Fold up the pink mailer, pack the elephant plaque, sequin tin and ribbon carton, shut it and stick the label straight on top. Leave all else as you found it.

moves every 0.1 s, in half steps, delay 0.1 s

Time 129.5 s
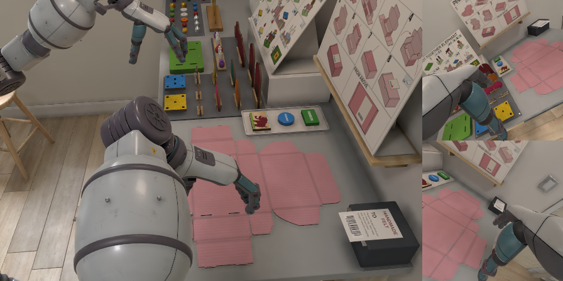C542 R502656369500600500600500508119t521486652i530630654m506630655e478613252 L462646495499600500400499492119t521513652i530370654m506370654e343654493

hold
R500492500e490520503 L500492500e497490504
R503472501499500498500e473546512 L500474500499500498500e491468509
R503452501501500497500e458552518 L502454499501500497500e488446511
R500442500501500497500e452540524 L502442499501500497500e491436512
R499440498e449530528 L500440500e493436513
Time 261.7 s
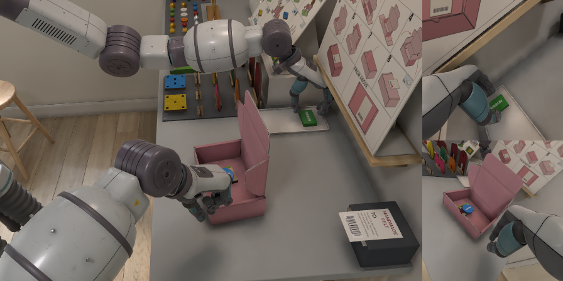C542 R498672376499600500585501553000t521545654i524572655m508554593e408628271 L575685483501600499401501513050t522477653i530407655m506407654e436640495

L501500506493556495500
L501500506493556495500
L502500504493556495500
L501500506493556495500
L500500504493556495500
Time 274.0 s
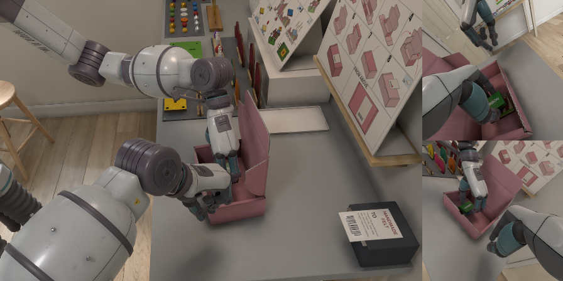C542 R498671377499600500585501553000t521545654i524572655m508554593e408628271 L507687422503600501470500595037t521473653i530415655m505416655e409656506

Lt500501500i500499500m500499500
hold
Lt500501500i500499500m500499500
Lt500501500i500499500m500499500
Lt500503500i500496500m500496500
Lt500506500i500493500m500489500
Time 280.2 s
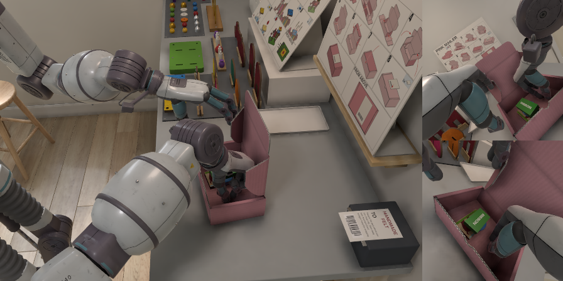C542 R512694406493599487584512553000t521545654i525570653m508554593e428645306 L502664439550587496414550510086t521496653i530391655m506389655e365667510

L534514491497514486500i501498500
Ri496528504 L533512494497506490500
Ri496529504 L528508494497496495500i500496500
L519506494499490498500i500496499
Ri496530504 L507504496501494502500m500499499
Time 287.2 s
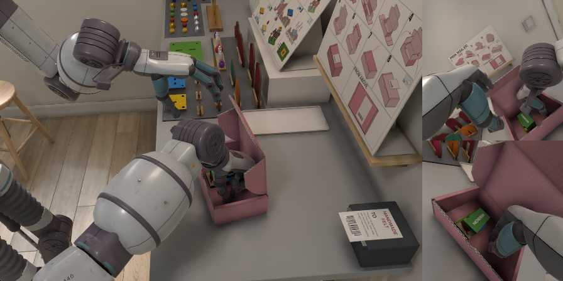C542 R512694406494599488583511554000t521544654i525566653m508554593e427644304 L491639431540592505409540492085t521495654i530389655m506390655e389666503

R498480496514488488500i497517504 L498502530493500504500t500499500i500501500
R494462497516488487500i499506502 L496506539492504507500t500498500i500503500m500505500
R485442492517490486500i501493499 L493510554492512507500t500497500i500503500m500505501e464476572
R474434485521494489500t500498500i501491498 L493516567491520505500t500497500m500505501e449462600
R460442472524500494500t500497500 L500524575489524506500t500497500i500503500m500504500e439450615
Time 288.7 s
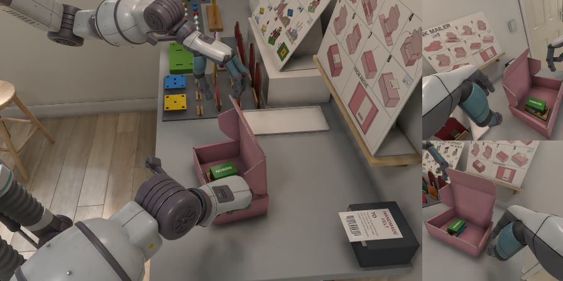C542 R510673380499592538594489531010t521536654i523580655m508554593e402636275 L511653457519595475410527533056t522481653i529404655m506405655e389640543

R525504516507522492500t500499500i500501500 L519508467497510499500t500499500i500501500m500501500
R520504521506522490500t500496500i499504500 L510504467t500498500i500502500
R519506522506522490500t500499500i500501500 L506504469t500499500i501500500
R520504524505522488500t500496500i499504500 L507502471
R518506520504520491500t500494500i499506500e484542545 L505502475i500499500
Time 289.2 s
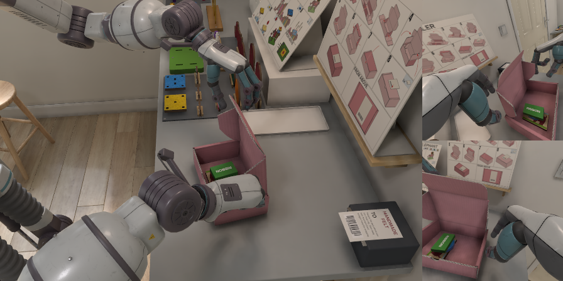C542 R518674385513589543598481511015t521533654i523583655m508554592e398648286 L516654449517594472412528539052t522478653i530406654m506406654e395642537

Rt500491500i499509500e491522525 L504502486
Rt500493500
R498500501
L497502499
hold
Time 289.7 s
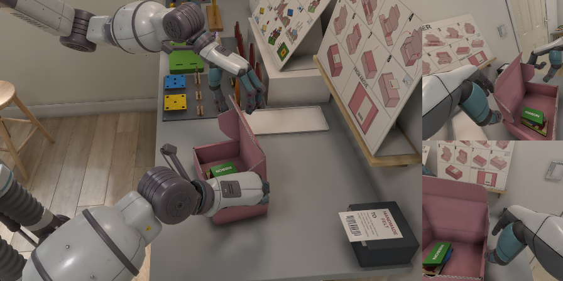C542 R520674387518588543597478504029t521524654i522592655m508554592e397651289 L517654446517594472412528539052t521479653i530406654m506406654e396643536

hold
R499502503 L498500501
L496500502
R498500501
hold
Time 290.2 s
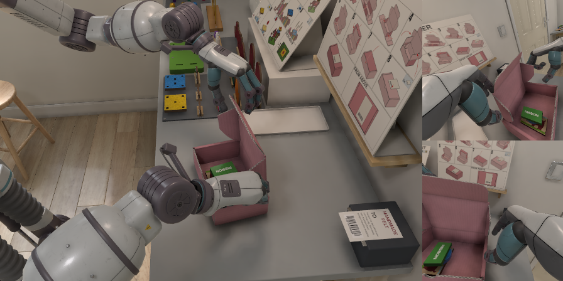C542 R520674388518588543597478504029t521524654i522592655m508554592e397651290 L516654446517594472412528539052t521479653i530406654m506406654e395643536

hold
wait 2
R499510510500498500500
R497518520500494500500
R497524515
R500526504499496498500t500499500
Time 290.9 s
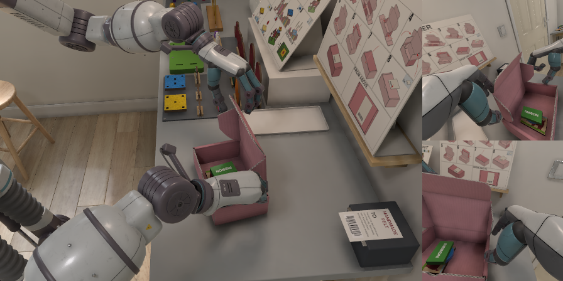C542 R519676390517588544597478506029t521524653i522592655m508554592e397651290 L516654446517594472412528539052t521479653i530406654m506406654e395643536

R499532503500492500500i500501499
R502534504500484500500
R505534509499476498500t496494501
R507532512498472501500t495492501 L506502499t500498500i500501500m500502500
R507534512498480508500t493491501 L504502495498500496500t500499500i500500501m500501500
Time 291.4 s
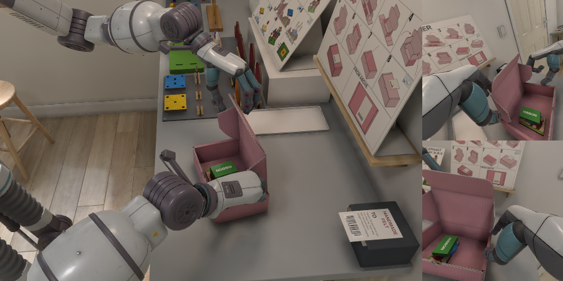C542 R518677391510589545596479520024t526529652i522593654m508554592e404643284 L515654446517594472412528539052t521478653i530406654m506406654e395643536

R507536510497490515500t492489501 L502500492497498495500t500499500i500501500
R507538508495498521500t491489501i499500500 L501502488496498493500t500499500m500501500
R507538508492502523500t490488502 L500500484494498489500t500496500i500505500m500505500
R504538507493504517500t489487502i499500501 L493504483494498485500t500492500i500507500m500508500
R500536504496502509500t489486502 L483510484492500481500t500494500i500510500m500505500
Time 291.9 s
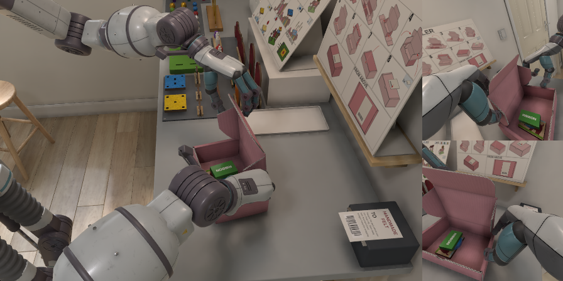C542 R520678392491590542596498527026t525527652i522593654m508554592e415638286 L515655443524592469414535537046t521476653i530409655m506410654e390647534

Rt489487501 L473516487491506480500t500502500i500499500m500505500
Rt490488500m500500501 L468520492493508483500t500501500i501500500m500499500
Rt490489500 L472524495492510486500i500499500m500499500
L476528493493512488500
R495536503i500499499 L477534494493512488500
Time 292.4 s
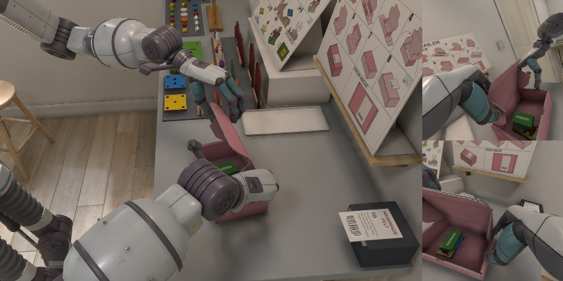C542 R520678392488590541596501526032t520521654i521594655m508554593e416638286 L507659440536585461423550538042t521474653i530411655m506413654e377648538

Rt494492500 L479538495494512489500
Rt494494499 L482540496493512490500
Rt497497500i500499500 L486540496493512490500
Rt501501499m500500499 L491540496492512489500
Rt502502500m500500498 L494534494492514489500
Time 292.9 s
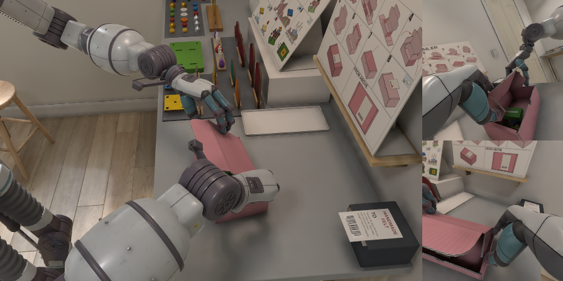C542 R520679391488590541596501526034t520519653i522594654m508554593e416638286 L501668438540578452433561543042t521474653i529410655m506413654e375640547

Rt501502500 L496530502493512492500i500501500
Rm500500498 L503520510i500499500
L504512507500500500500t500501500
L503504501m500499500
Lt500502500i500500499m500498500
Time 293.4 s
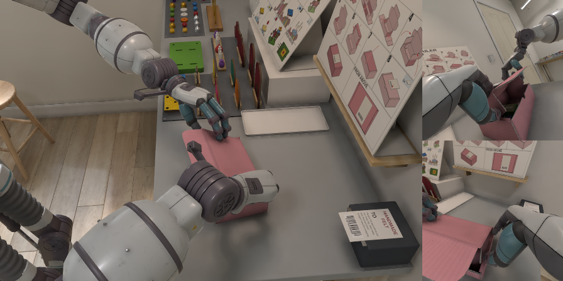C542 R520679391488591541596500527034t521520653i522593654m508554591e416638286 L500673438541573446439566544042t521474653i529409655m506413654e382629555

Lt500502500i500499500m500498500
Lt500502500m500498500
Lt500502500
hold
Lt500502500i500501500
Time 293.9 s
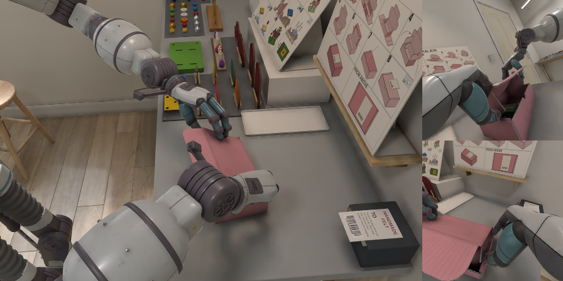C542 R520679391488591541596500527033t521520653i522594654m508554590e416638286 L500673438542574447439566544047t521476653i529406655m506411655e382629555

hold
Li500502500
Lt501502500
L504502498502502504500t501503500i501501500e497508495
L502496499512502514500e481536478
L499490503520502524500
L499488507527500529500m500499500
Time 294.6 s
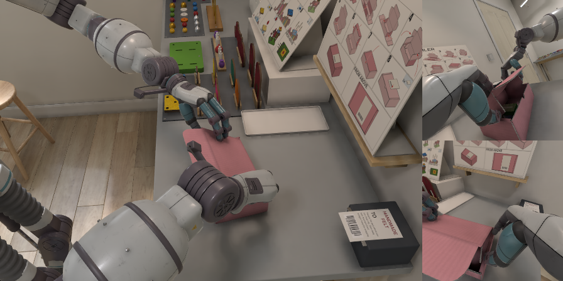C542 R520679391488591541596500527034t521520653i522594654m508554590e416638285 L500672438536579450436560548050t521478653i530406655m506410655e379634552

L502482504531500531500t500499500
L501480502532498535500t500501500i500499499m500495500
L501480497532496537500m500495500
L498480492531496536500i500500499
L497482486531496533500t500504500i500498500m500495500
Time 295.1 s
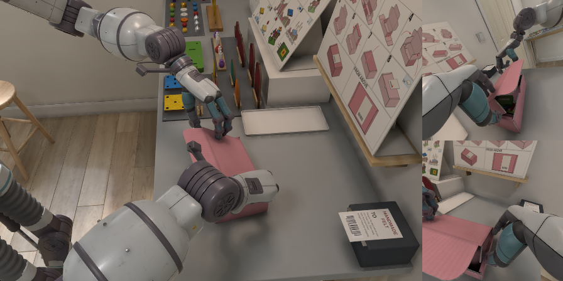C542 R520679391488591541596500527033t521520653i522594654m508554590e416638286 L498668439512595472423527558054t522479653i530404655m506406655e389635548

L499484485531496531500t500502500i500499500m500497500
L499484485531496531500t500505500i500496500m500495500
L499486482528494530500t500502500i501499500m500498500
L499488478524488528500t500505500i501496500m500496500
L499490473520478525500i501496500m500497500
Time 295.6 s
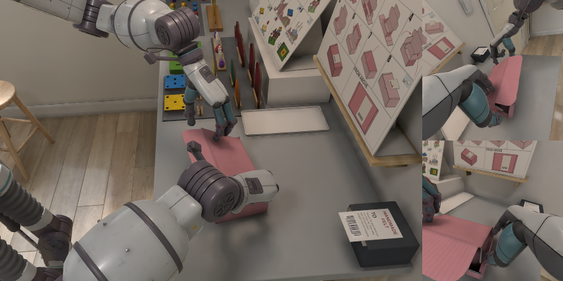C542 R520679391488591541596500527033t521520653i522594654m508554590e416638286 L496663437485599498418489556063t521484653i529399654m506400655e411632538

L500492466516468521500m500497500
L501494461511462517500t500501500m500499500
L501496461510460515500
L502498462509460513500
L501500461508462507500i500501500
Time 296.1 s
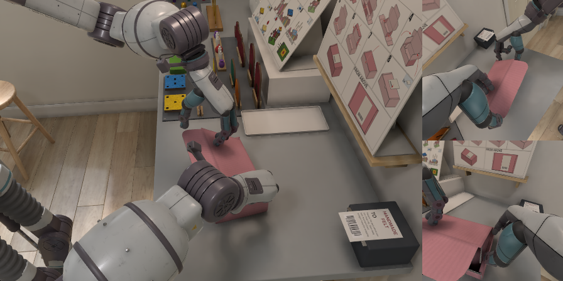C542 R520679391488591541596500527033t521520653i522594654m508554590e416638286 L494659429467594504409467526070t521487653i530396654m506397655e425634523

L500502459508464498500
L500504459506468490500
L499506460505472484500t500501500m500499500
L499510460506474481500
L500510457506472481500i500500501e508514459
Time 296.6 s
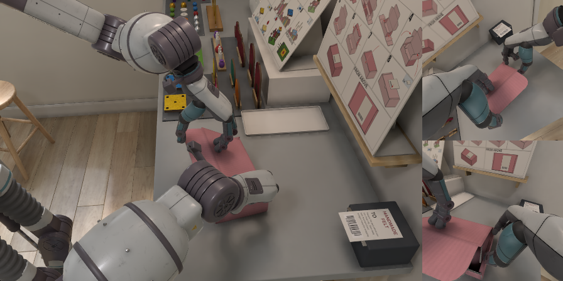C542 R520679391488591541596500527033t521520653i522594654m508554590e416638286 L494659418471596499405471494070t521487653i530396654m506397655e430638511

L500510457506472481500m500499500
L501508463505476484500
L499508478502488492500
Li500500499
L503506501500500500500
